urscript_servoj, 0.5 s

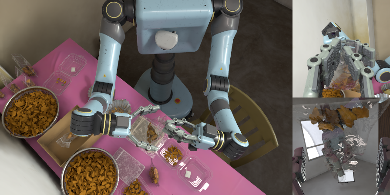R joints 63 12 86 89 -102 -34, 572 -105 405, 6 96 -28, -99 8 7, 104. L joints 65 -12 62 102 -89 -69, 576 -77 447, -25 -92 29, -96 20 -20, 3. Torso joints 335. Camera 786 -150 1081, -43 2 -90, 6 100 0
servoj([1.1040, 0.2101, 1.4931, 1.5620, -1.7778, -0.5867]) # right
rq_move(0) # right
servoj([1.1336, -0.2057, 1.0760, 1.7784, -1.5460, -1.2124]) # left
rq_move(247) # left
set_torso([0.335])

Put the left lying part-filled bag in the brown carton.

servoj([1.0929, 0.1686, 1.5029, 1.5245, -1.7716, -0.5848]) # right
servoj([1.1348, -0.2053, 1.0749, 1.7784, -1.5470, -1.2139]) # left
rq_move(242) # left
